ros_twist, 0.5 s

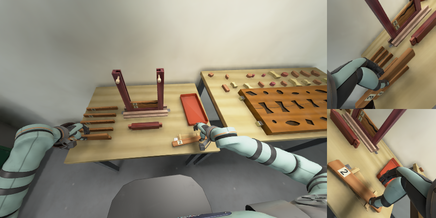R 365 -228 800, 0 0 -100, 99 11 0, 49, tips 13 8 104, 18 70 105, 4 70 106. L 395 334 836, -8 -3 -100, -99 7 7, 7, tips 13 -31 105, 18 -51 104, 4 -51 102. Base. Camera 145 -9 1345, 60 -8 -80, -11 -99 2

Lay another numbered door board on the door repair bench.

right_twist: {linear: {x: 0.000, y: 0.000, z: 0.000}, angular: {x: 0.00, y: 0.00, z: 0.00}}
right_gripper: {position: 0.048}
right_thumb: {thumb_x: 0.000, thumb_y: 0.000, thumb_z: 0.000}
right_index: {index_x: 0.000, index_y: 0.000, index_z: 0.000}
right_middle: {middle_x: 0.000, middle_y: 0.000, middle_z: 0.000}
left_twist: {linear: {x: -0.032, y: 0.050, z: -0.156}, angular: {x: -0.01, y: -0.02, z: 0.00}}
left_gripper: {position: 0.000}
left_thumb: {thumb_x: 0.000, thumb_y: 0.000, thumb_z: 0.000}
left_index: {index_x: 0.000, index_y: 0.000, index_z: 0.000}
left_middle: {middle_x: 0.000, middle_y: 0.000, middle_z: 0.000}
cmd_vel: {linear: {x: 0.000, y: 0.000}, angular: {z: 0.000}}
